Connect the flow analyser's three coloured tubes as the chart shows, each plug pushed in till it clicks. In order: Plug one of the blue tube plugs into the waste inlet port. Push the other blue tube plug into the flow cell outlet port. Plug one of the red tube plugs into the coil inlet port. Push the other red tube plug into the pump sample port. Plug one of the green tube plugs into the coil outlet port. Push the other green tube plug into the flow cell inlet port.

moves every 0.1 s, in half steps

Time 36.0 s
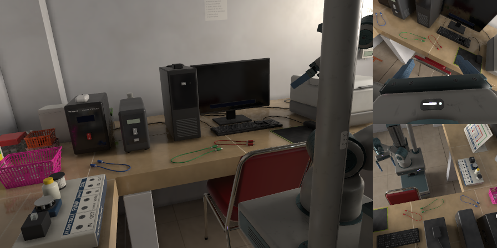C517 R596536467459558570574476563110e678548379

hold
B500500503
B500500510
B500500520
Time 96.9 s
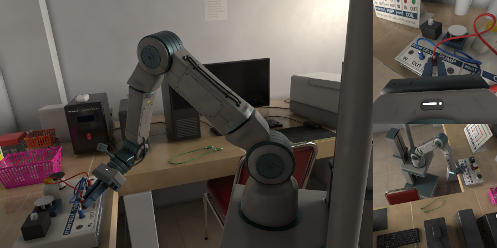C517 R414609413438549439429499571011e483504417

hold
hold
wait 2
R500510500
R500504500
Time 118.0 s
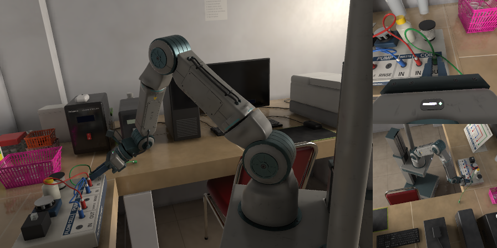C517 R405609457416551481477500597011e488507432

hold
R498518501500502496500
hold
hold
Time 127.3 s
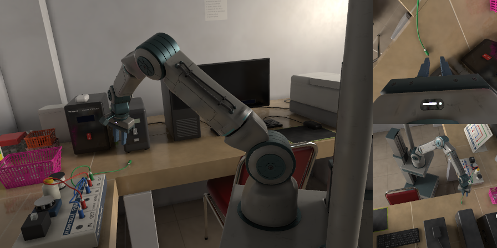C517 R422593505481592533411470533026e481507418

R512512541520484471500
R512512541517482470500
R512512541515482471500
R510510535514484474500
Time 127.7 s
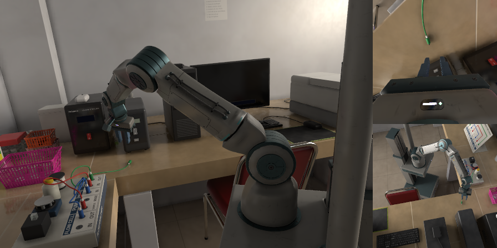C517 R425596514496590543403487518026e474515419

R509508529513488476500
R507506521510492482500
R505504515506494489500
hold
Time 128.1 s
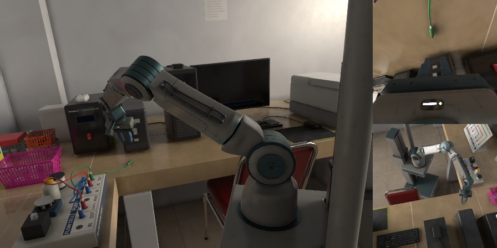C517 R426597518504587549401498511026e470520419

R499500503
R498500501500500500500
hold
hold
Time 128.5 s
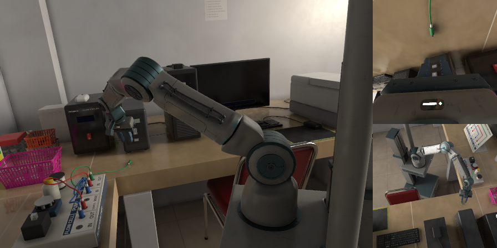C517 R426597519505587550401500510026e470521420

R501504497
R502520495
R502536490
R501554488502502499500
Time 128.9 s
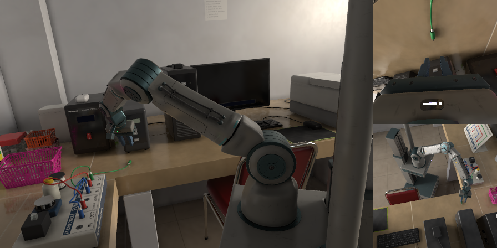C517 R427603518505587550401500511026e469522419

R502562486
R502560486500502500500
R503552488
R502538490
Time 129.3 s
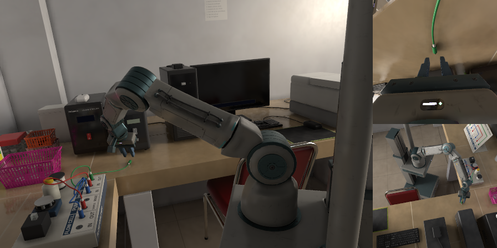C517 R427615515506586550401500512026e466526418

R500528491
R500514496
hold
hold
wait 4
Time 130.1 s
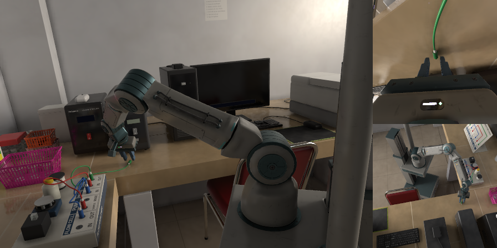C517 R427617514506587550401500512026e465528417

R498512501
R498526501
R498528501497500499500
R501520502
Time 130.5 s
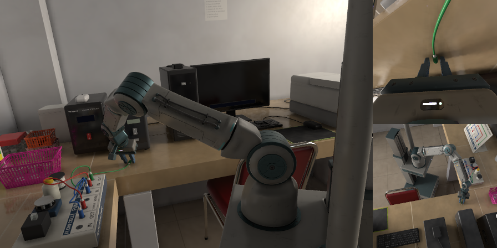C517 R427621514506587549401500512026e464530418

R501510502
hold
R501508502500500500500
R501508502500500500473
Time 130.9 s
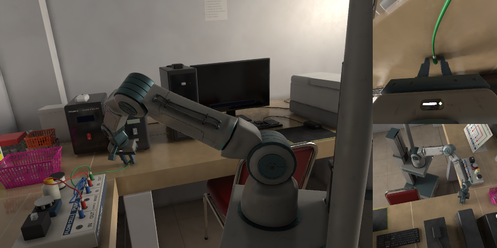C517 R427622514506587549401500512026e464530419

hold
hold
hold
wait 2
R497484495497500503500
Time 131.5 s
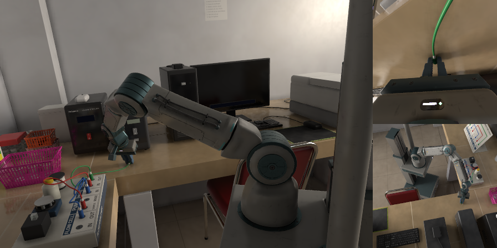C517 R427622514506587549401500512011e464530419

R494454487495502504500
R492418477494502507500
R489402472493504510500
R487396471492504510500
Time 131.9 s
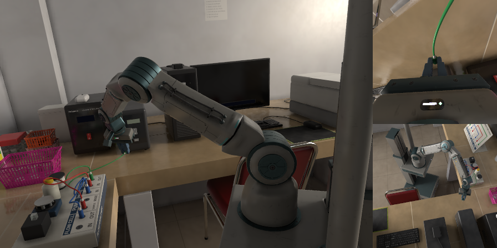C517 R425605509501589545401494514011e469520416

R487394471490504511500e535448484
R487394471490504511500
R488394468490502511500
R487398462487504515500
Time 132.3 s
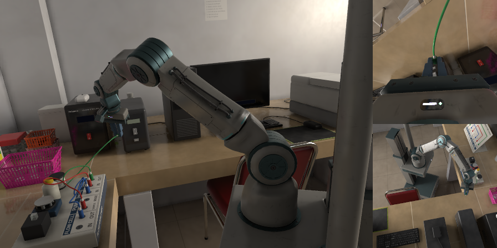C517 R422582503494592538402487517011e477509413

R485402452482506519500
R481414440480508524500
R479428430480508529500
R480446419480510529500
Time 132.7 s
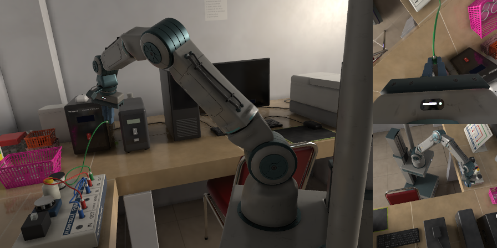C517 R418565489478594526408471525011e488499410

R483458411480512529500
R482472403484516527500
R484482393487518524500
R484490388485520516500
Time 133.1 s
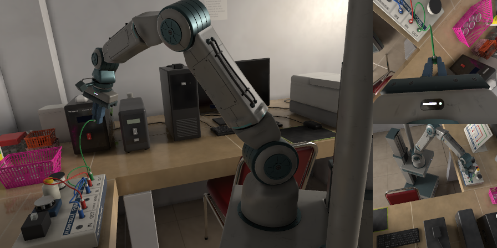C517 R414560468463591519418458540011e500490401

R487494389483520510500
R488498391477520508500
R489498395471516509500
R493502404467512511500
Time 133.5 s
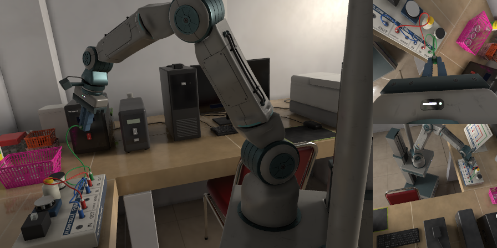C517 R411559445459591508428462558011e507486394

R497506416466508511500e524488495
R497508422464506512500
R500512428462504513500
R502514433463502515500
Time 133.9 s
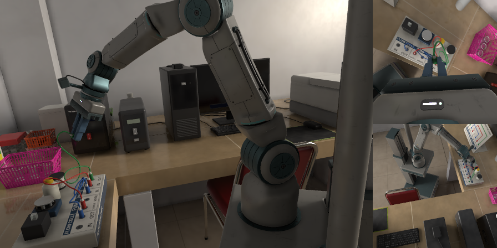C517 R411561429450586487434472569011e512484394

R505516434465502514500
R506520431465502514500
R510528430465502514500
R517538426465502516500
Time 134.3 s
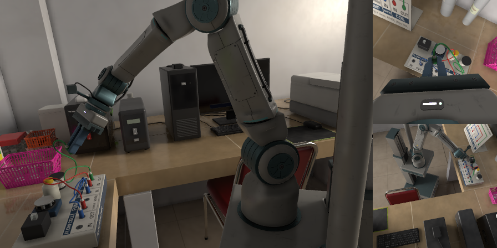C517 R413567414441574467437484576011e516482397

R523546421465502516500
R527554419465502514500
R527560419468502512500
R523568435476502509500
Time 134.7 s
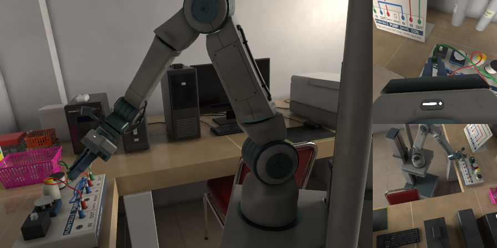C517 R417577399435560454439495579011e514483397

R519570450484502508500
R511572471491502504500e441526487
R505570487e437532487
R500568496
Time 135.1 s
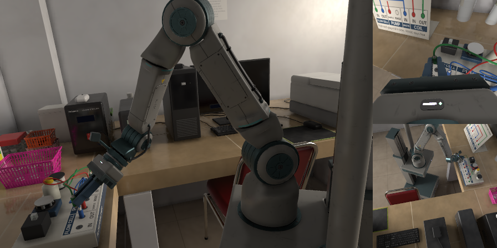C517 R420594392432554450440500580011e503488395

R500564500
R501554502
R500540500
R500522500
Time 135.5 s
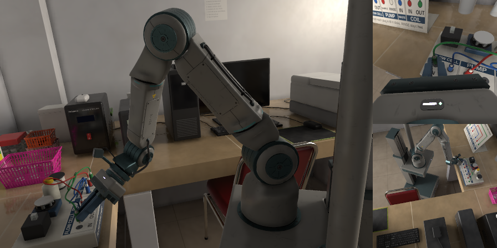C517 R420605392433554450440500580011e492494395

hold
hold
hold
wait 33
R500502500497500503500
